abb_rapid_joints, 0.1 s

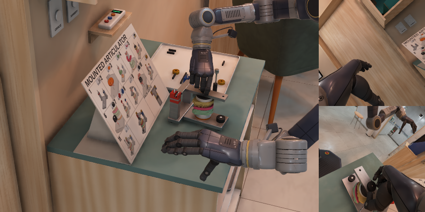R joints 58 65 -84 91 97 -77 -62, 439 -167 119, 0 0 -100, -2 100 0, 22, tips 16 21 107, 17 72 107, 6 43 74, -10 40 66, -21 39 60. L joints 9 39 50 101 45 -94 -57, 532 386 278, 65 -17 -74, -72 19 -67, 96, tips 15 12 123, 21 -106 124, 4 -106 125, -13 -107 122, -28 -104 102. Torso joints 560. Base. Camera 618 1324 1054, -2 -83 -56, -100 0 3
T_ROB_R: MoveAbsJ [57.5,64.5,-84.2,91.1,96.8,-77.4,-62.0], vmax, fine, tool0;
T_ROB_R: g_MoveTo 22.2;
T_ROB_R: Set_thumb [16.3,20.6,106.6];
T_ROB_R: Set_index [16.7,72.4,107.4];
T_ROB_R: Set_middle [6.2,43.2,73.8];
T_ROB_R: Set_ring [-9.8,40.1,65.9];
T_ROB_R: Set_little [-21.1,39.0,59.7];
T_ROB_L: MoveAbsJ [9.4,38.8,49.6,101.3,44.8,-94.1,-56.6], vmax, fine, tool0;
T_ROB_L: g_MoveTo 96.0;
T_ROB_L: Set_thumb [15.0,12.0,123.1];
T_ROB_L: Set_index [21.1,-105.7,124.2];
T_ROB_L: Set_middle [4.0,-106.2,125.3];
T_ROB_L: Set_ring [-12.5,-106.9,121.5];
T_ROB_L: Set_little [-28.1,-104.4,102.2];
Set_torso [559.9];
Set_base [0.0,0.0,0.0];

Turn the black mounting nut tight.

T_ROB_R: MoveAbsJ [48.3,67.1,-82.0,80.9,102.7,-89.6,-83.8], vmax, fine, tool0;
T_ROB_R: g_MoveTo 22.5;
T_ROB_R: Set_thumb [16.5,20.9,107.3];
T_ROB_R: Set_index [16.5,72.8,107.1];
T_ROB_R: Set_middle [6.2,43.2,73.9];
T_ROB_R: Set_ring [-9.8,40.2,65.9];
T_ROB_R: Set_little [-20.8,38.9,59.7];
T_ROB_L: MoveAbsJ [9.4,38.8,49.6,101.3,44.8,-94.2,-56.6], vmax, fine, tool0;
Set_base [0.1,0.0,0.0];
